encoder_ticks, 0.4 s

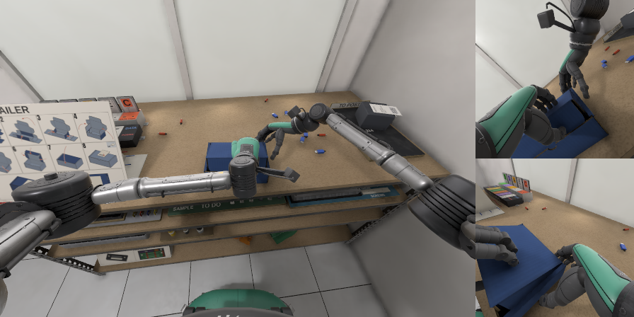R joints 59 34 -55 69 91 -58 -2, 585 -101 890, -30 42 -86, 86 50 -5, 84, tips 15 -1 125, 21 101 125, 4 94 125, -12 96 122, -27 90 109. L joints 63 24 -84 112 -1 -83 83, 500 -41 926, 42 -4 -91, -90 7 -42, 48, tips 15 -17 125, 21 -80 125, 4 -80 125, -12 -77 122, -27 -77 110. Torso joints 280. Base. Head 0 42. Camera 121 0 1334, 68 0 -73, 0 -100 0
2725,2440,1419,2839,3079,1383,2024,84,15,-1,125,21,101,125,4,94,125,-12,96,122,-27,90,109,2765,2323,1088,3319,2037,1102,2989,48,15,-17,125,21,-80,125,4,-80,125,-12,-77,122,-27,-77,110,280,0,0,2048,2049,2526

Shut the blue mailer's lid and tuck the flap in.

2763,2381,1427,2718,3120,1316,1896,63,16,17,125,21,89,127,4,89,125,-12,92,122,-28,93,108,2778,2305,1136,3274,2221,1093,2925,46,15,-17,124,20,-78,125,4,-78,125,-12,-78,122,-27,-79,110,280,0,0,2048,2048,2526
